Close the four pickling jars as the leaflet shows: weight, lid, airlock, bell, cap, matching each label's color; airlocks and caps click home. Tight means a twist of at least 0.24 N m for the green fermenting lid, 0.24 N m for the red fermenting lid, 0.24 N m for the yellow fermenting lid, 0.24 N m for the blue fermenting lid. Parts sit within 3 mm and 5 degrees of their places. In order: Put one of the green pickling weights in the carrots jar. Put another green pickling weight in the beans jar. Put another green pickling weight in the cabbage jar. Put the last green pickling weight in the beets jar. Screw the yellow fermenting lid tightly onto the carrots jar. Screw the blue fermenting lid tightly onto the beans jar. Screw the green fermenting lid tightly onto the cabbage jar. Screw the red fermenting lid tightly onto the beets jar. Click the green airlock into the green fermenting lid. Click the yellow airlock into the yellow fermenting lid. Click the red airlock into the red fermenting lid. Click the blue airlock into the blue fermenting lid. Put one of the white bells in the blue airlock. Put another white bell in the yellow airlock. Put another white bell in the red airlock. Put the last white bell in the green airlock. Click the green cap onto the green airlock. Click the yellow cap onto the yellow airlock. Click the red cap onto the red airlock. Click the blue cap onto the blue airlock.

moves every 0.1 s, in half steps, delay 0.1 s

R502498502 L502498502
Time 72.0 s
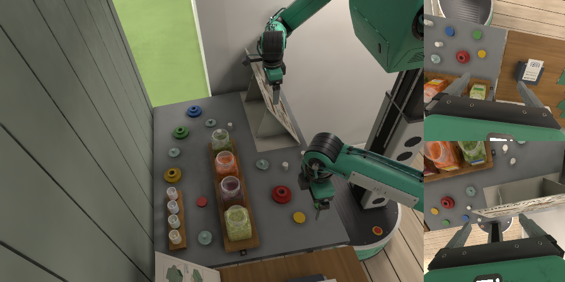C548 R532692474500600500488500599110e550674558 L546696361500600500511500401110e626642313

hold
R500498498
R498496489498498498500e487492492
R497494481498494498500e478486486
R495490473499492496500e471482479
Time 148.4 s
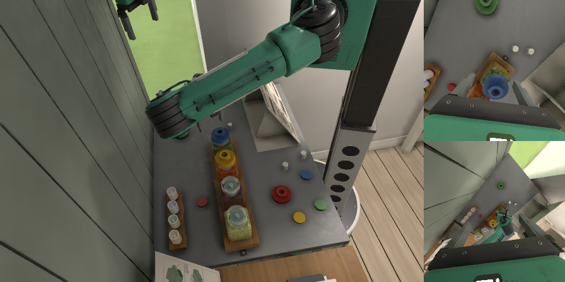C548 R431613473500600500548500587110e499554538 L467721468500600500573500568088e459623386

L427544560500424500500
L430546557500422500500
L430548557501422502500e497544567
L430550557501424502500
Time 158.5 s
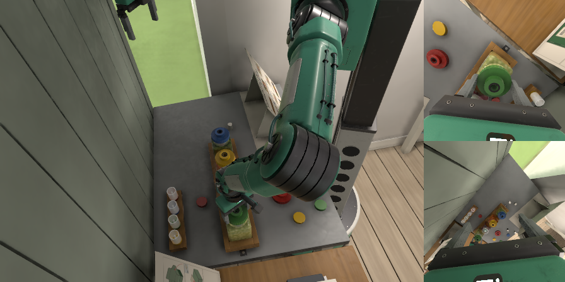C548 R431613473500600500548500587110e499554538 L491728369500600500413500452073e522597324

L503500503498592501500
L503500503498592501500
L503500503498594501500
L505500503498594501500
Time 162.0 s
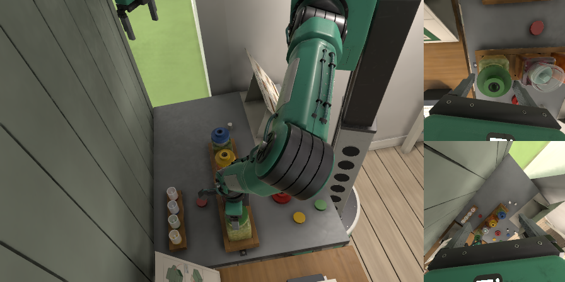C548 R431613473500600500548500587110e499554538 L491729370500600500490500600088e520597325

L502498501501400502500
L504498501500400500500
L504498501500400500500
L502498501500400500500
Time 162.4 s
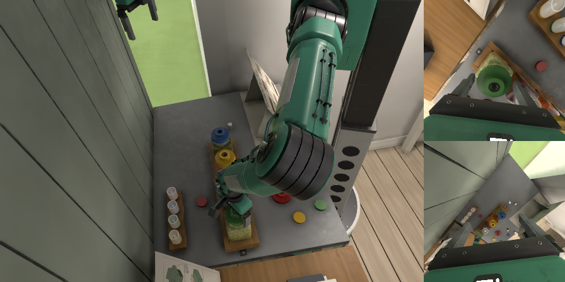C548 R431613473500600500548500587110e499554538 L491729369500600500424500565088e521597325

L502498501500400500500
L502498501501400502500
L502498501501400502500
L502498501500422500500
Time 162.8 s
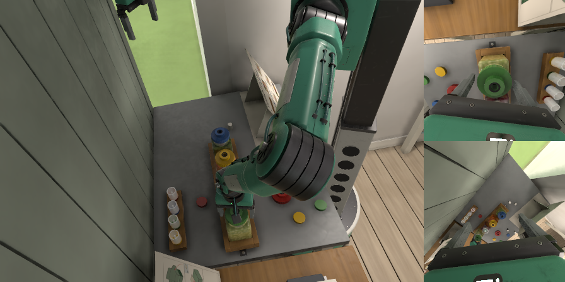C548 R431613473500600500548500587110e499554538 L491729370500600500400500495088e521597325

L502498501500464500500
L504498501500492500500
hold
hold
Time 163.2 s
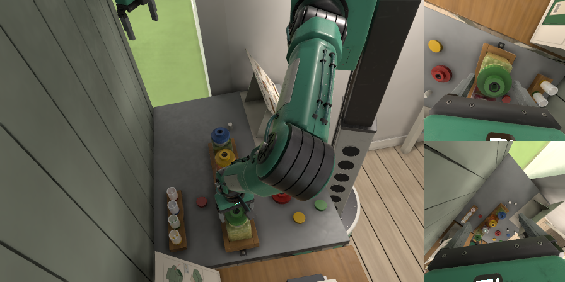C548 R431613473500600500548500587110e499554538 L491729369500600500405500470088e521597325

hold
L502498501500500500472
hold
hold
hold
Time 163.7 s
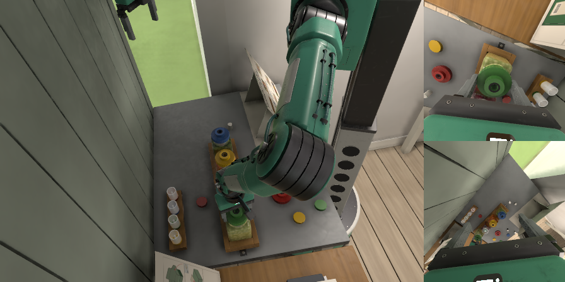C548 R431613473500600500548500587110e499554538 L491729369500600500405500470073e521597325

hold
L503500503
L503502503
hold
L503502503500506500500
L503502503500538500500
L503502503500574500500
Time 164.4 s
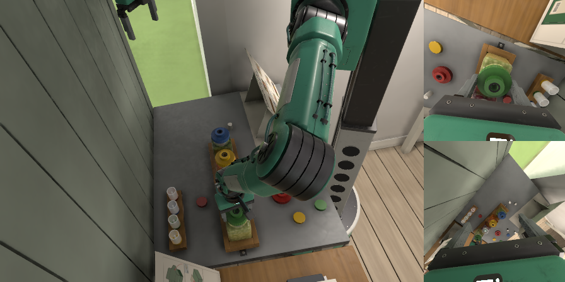C548 R431613473500600500548500587110e499554538 L491729369500600500402500481073e521597325

L503502503500590500500
L503500503500592500500
L503500503500592500500
L503500503498594501500
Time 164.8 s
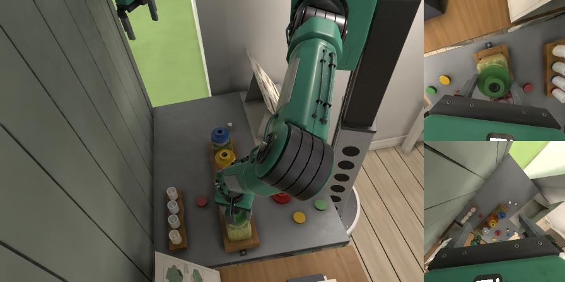C548 R431613473500600500548500587110e499554538 L491729369500600500412500547073e520597325

L503500503498594501500
L503500503498592501500
L502500501500592500500
L504502501500592500500
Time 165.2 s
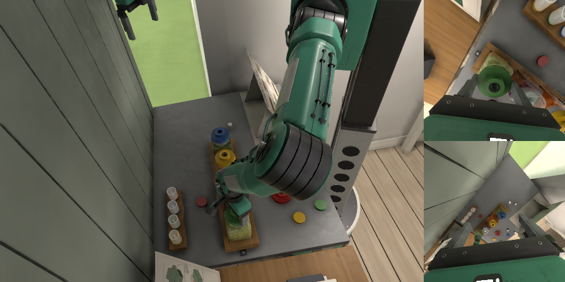C548 R431613473500600500548500587110e499554538 L491729369500600500463499593073e520597325

L503500503498592501500
L503500503498592501500
L502500501498582501500
L504502501498562501500
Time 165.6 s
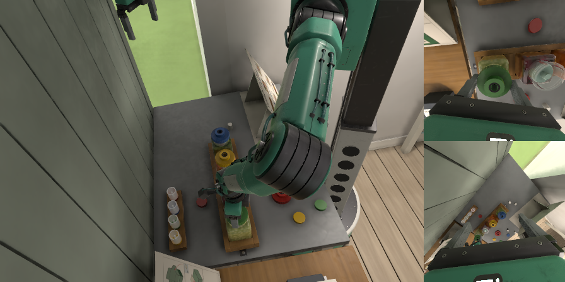C548 R431613473500600500548500587110e499554538 L491729370500600501528499596073e519597325

L504500501498540501500
hold
L502500501498506501500
hold
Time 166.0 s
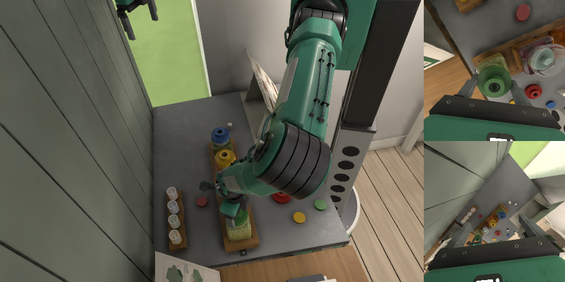C548 R431613473500600500548500587110e499554538 L491729369500600501544499590073e519597325

hold
L502498501500500500515
hold
hold
hold
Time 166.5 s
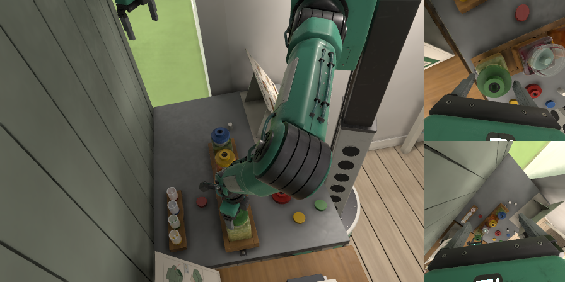C548 R431613473500600500548500587110e499554538 L491729370500600502544498590088e519597325

L502488501498502501500
L504470501496502501500
L504458501498494501500
L503454503501474502500
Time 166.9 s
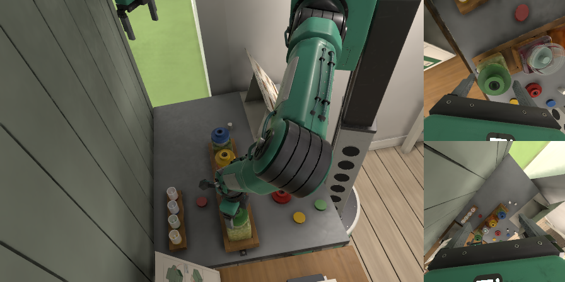C548 R431613473500600500548500587110e499554538 L491725369500600500544500590088e520592325

L503456503501454502500
L502462501500440500500
L502464501500432500500
L502464501500430500500
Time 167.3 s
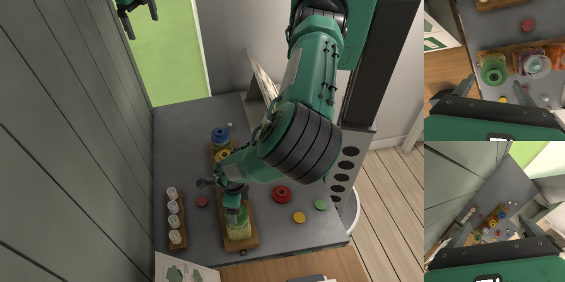C548 R431613473500600500548500587110e499554538 L491717370500600500508500600088e522584326

L504466499500434500500
L504472501500444500500
L505480503500458500500
L503490503501474502500
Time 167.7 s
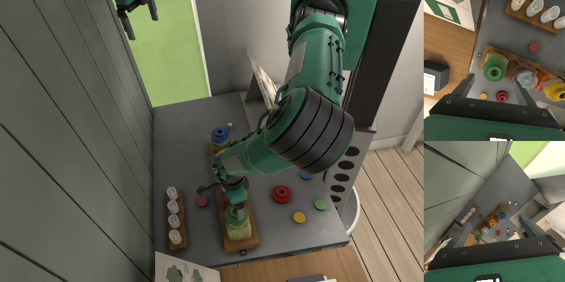C548 R431613473500600500548500587110e499554538 L491710369500600500463500593088e525579326

L502496501501486502500
hold
hold
L502498501
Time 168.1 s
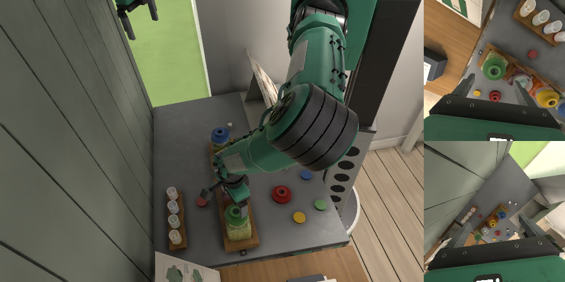C548 R431613473500600500548500587110e499554538 L491710370499600500454500589088e525579326

B494500509
B484501525
B473501541
B465501553
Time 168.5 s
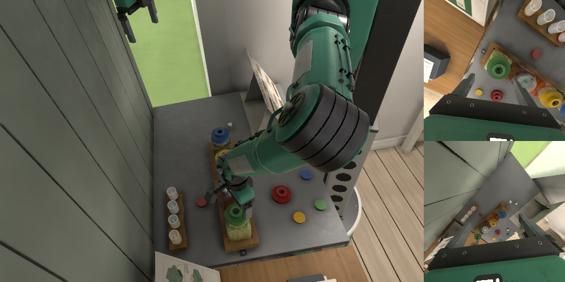C548 R434614465501600500544500590110e501554530 L499710364500600500450500587088e542579320

B460501560
B460501560
B465501553
B474500540
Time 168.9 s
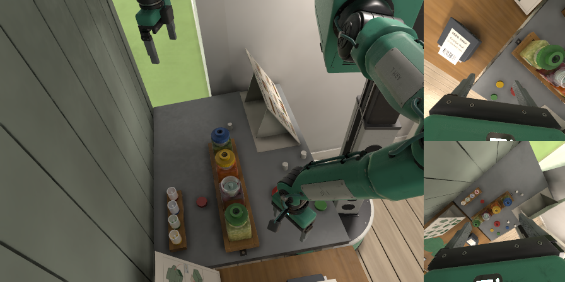C548 R458613432500600501527499596110e509554510 L539710344499600500436499576088e585579310

L490498508500500498500 B485500522
hold
hold
hold
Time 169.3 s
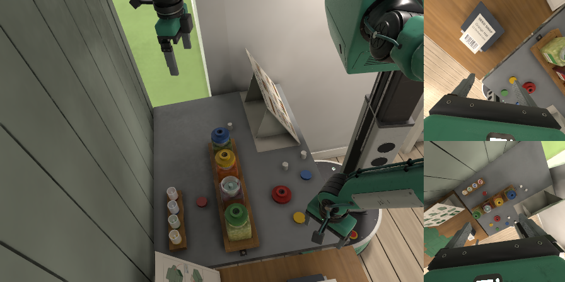C548 R465613425500600500522500598110e511555506 L551709341500600500431500573088e595579309

hold
hold
hold
hold
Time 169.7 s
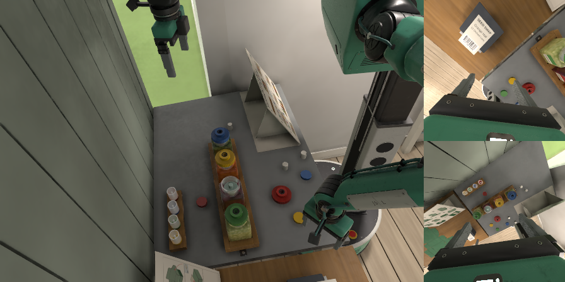C548 R464613424500600500522500598110e511554505 L550710341500600500431500573088e595579309

hold
hold
hold
L499508520500492500504
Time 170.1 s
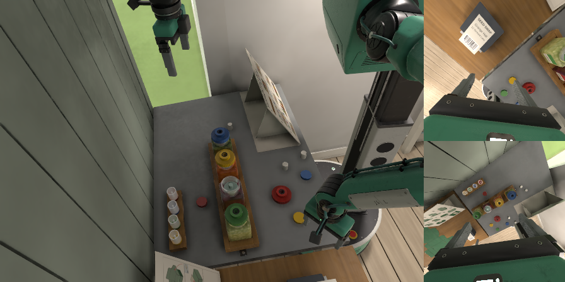C548 R463613424500600500522500598110e511555506 L550710341500600500431500573088e595579309

L495520540500484500500
L488534560500476500500
L484546576500470500500
L479554589498464500500
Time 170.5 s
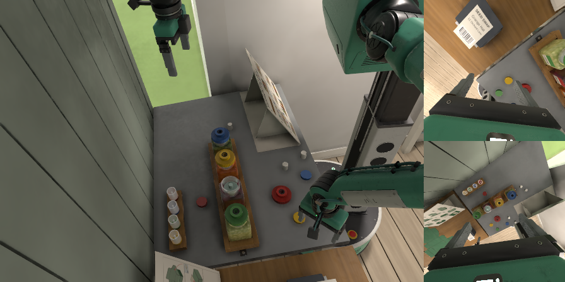C548 R464613424500600500522500598110e511554506 L548716351500600500422500562092e591594307

L477556597498462502500
L477556599500460502500
L479556597500460500500
L479558599500460500500
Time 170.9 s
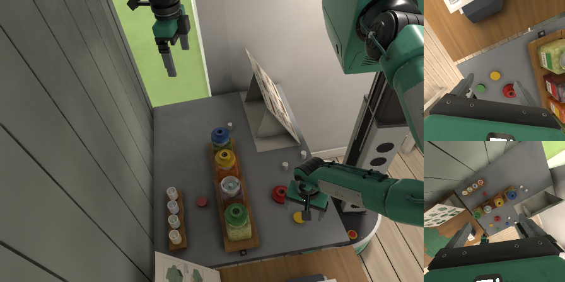C548 R464613424500600500522500598110e511554506 L542728371500600500407500537092e583622309

L477558599500460502500
L477558599500460502500
L477556595500460500500
L482548583500466500500
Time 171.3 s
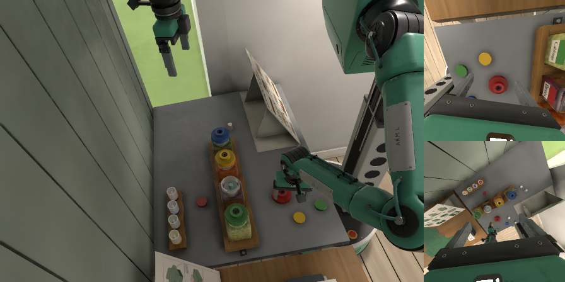C548 R464613424500600500522500598110e511554505 L537741393500600500400500507092e576650320

L486540568500472500500e479570549
L493534540500482502500
L498526516500490502500
L502514502
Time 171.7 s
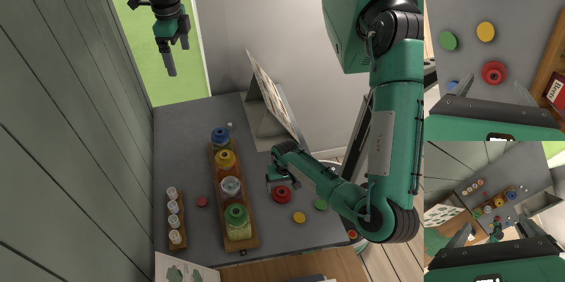C548 R464613424500600500522500598110e511554505 L534750405500600500401500489092e574661328

hold
L502500502500500500500
hold
L502500504
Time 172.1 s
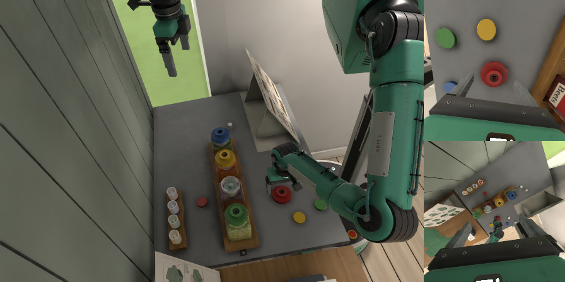C548 R464613424500600500522500598110e511554505 L534752405500600500401500487092e574661328

L502514504
L502530504
L502538502
L502536500
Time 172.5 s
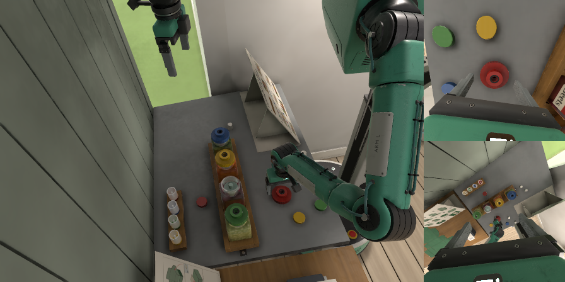C548 R464613424500600500522500598110e511554505 L534756405500600500401500487092e574664331

L502528502
L502518502
L502508502
hold
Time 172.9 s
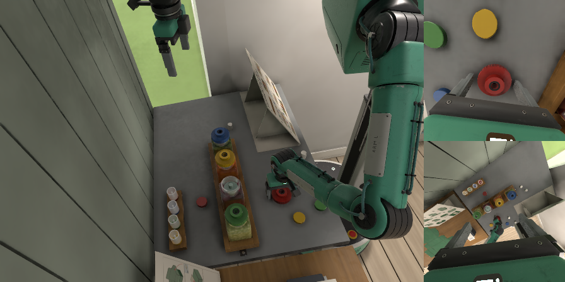C548 R464613424500600500522500598110e511554505 L534762405500600500401500487092e574666332

hold
L502498502500500500468
hold
hold
hold
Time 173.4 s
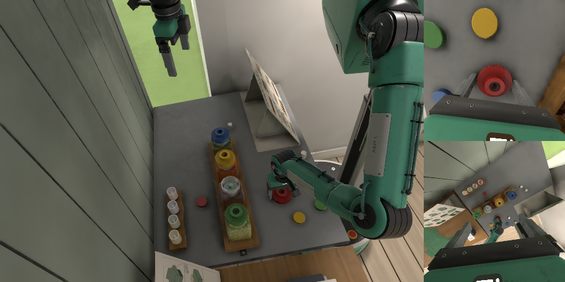C548 R464613424500600500522500598110e511554505 L534762405500600500401500487073e574666332

L502496502
L502478502500496500500
L500458500500488500500
L498442500500470500500
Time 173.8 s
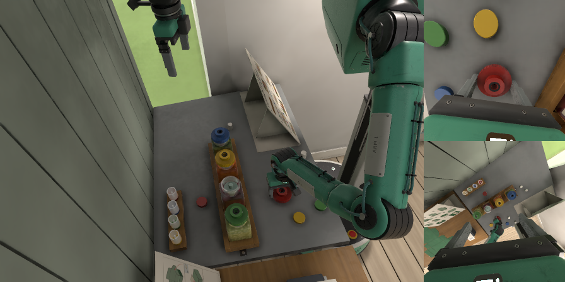C548 R464613424500600500522500598110e511554505 L534758405500600500401500483073e575664331

L496430502500452500500
L488422502500438500500
L478418499498432500500
L468420497498430500500
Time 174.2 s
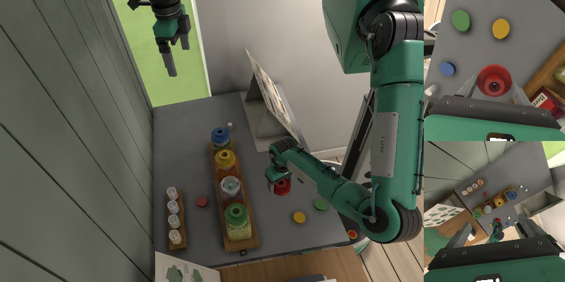C548 R464613424500600500522500598110e511554505 L531741405500600500418500443073e577661328

L458424497500430500500
L446432496500430500500
L438438494500430500500
L432446494500432502500
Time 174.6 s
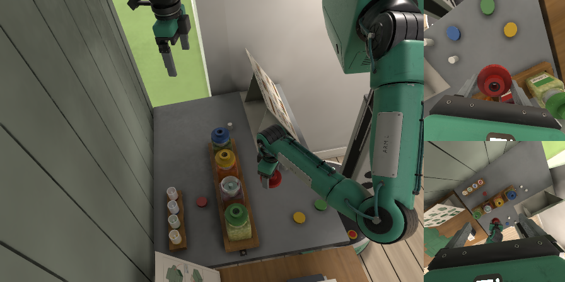C548 R464613424500600500522500598110e511554505 L519726403501600500459500409073e574662329

L426452492500432502500
L422456490500430500500
L420456490500430500500e457518529
L420460490498430502500
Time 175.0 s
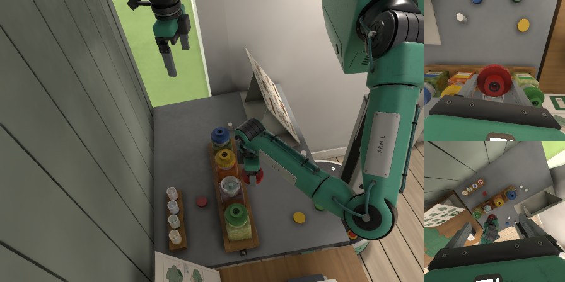C548 R464613424500600500522500598110e511554505 L504718401501600500504500400073e570665333

L420466490498432502500
L432482492500440500500
L448500492500452500500
L472514495498468502500
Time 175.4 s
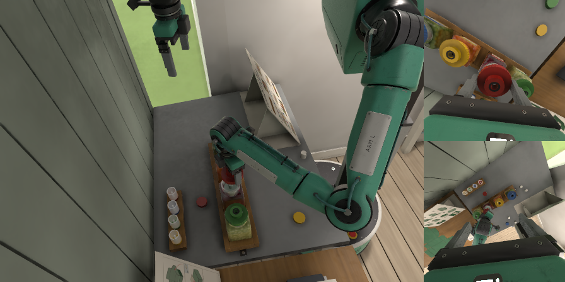C548 R464613424500600500522500598110e511554505 L486713398501600500553500415073e560670342

L490518498498482502500
L502514500500492502500
hold
L502498502
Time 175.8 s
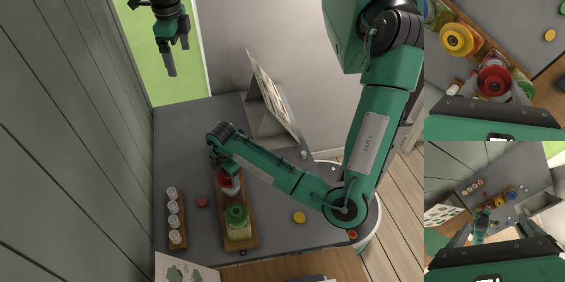C548 R464613424500600500522500598110e511554505 L485716398500600500561500421073e560672344

hold
L502500504
L506510506
L510524510
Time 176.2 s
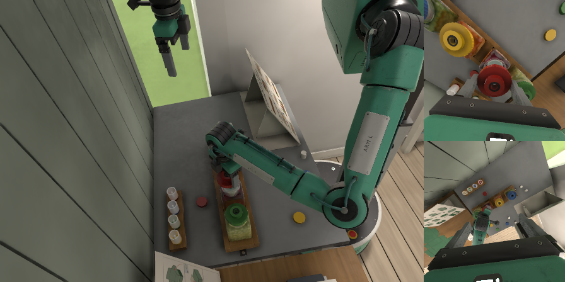C548 R464613424500600500522500598110e511554505 L485718398500600500560500420073e560672344

L510532508
L506532504
L502526502
L502520502
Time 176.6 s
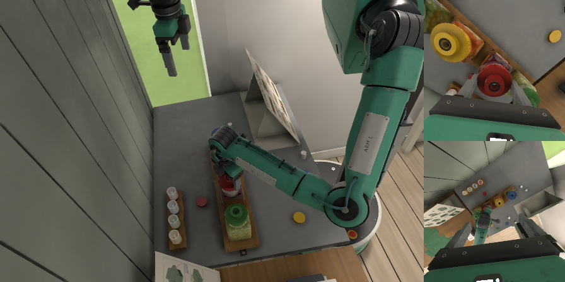C548 R464613424500600500522500598110e511554505 L486725399500600500560500420073e562674345

L502514502
L502508502
hold
L502500502
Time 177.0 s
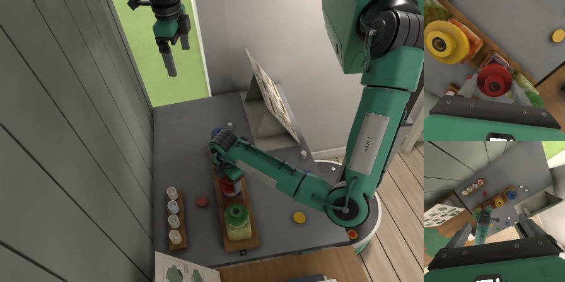C548 R464613424500600500522500598110e511554505 L486727399500600500560500420073e563675346

hold
hold
L502498502500520500500
L502500502500558500500
L500500502500584500500
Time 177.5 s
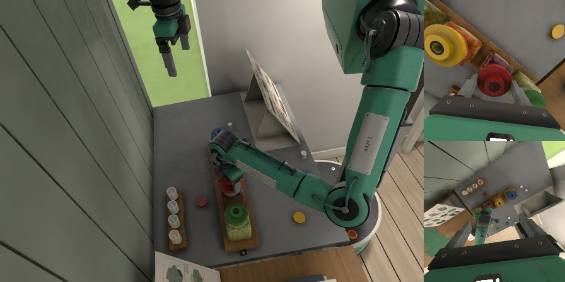C548 R464613424500600500522500598110e511554505 L486727399500600500550500414073e562674345

L500500502500592500500
L500500502500594500500
L500502502500594500500
L500502500500592500500
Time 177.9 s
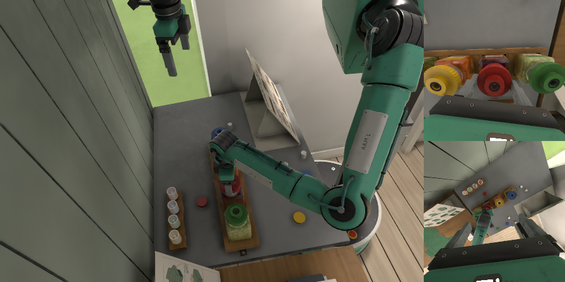C548 R464613424500600500522500598110e511554505 L486727399500600500474500403073e557666339

L500500500500592500500
L500500500500592500500
L500500500500592500500
L500500500500592500500
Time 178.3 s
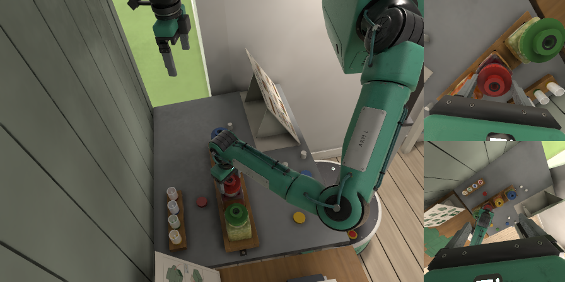C548 R464613424500600500522500598110e511555505 L486727399500600500418500443073e554661336

L500502500500592500500
L500500500498592500500
L500500500498592502500
L500500500500594500500
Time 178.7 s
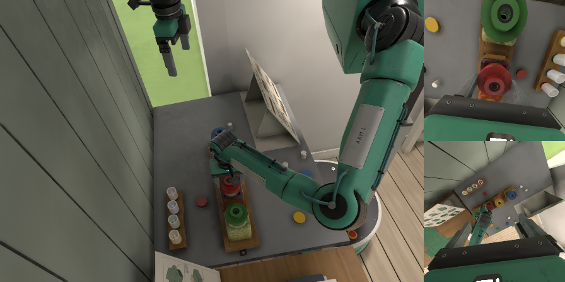C548 R464613424500600500522500598110e511554505 L486728399500600500400500510073e551656334

L500500500500594500500
L500500500500592500500
L500500500498592500500
L500500500498592500500
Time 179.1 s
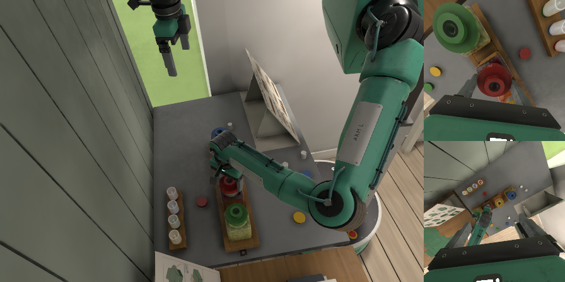C548 R464613424500600500522500598110e511554505 L486728399500600500431500572073e548651332

L498500500500592500500
L498500500500592500500
L498500500498594500500
L498502502498594502500
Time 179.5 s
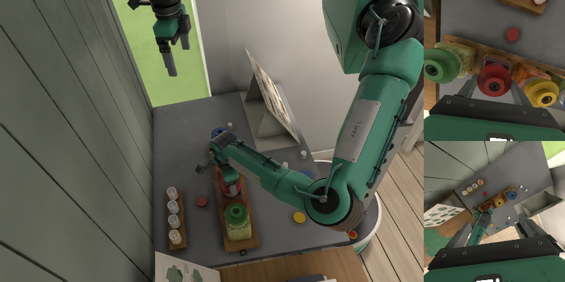C548 R464613424500600500522500598110e511554505 L486728399500600500494500600073e545648331

L498500502500592502500
L498500502500592502500
L498500502498582500500
L498500502498546500500
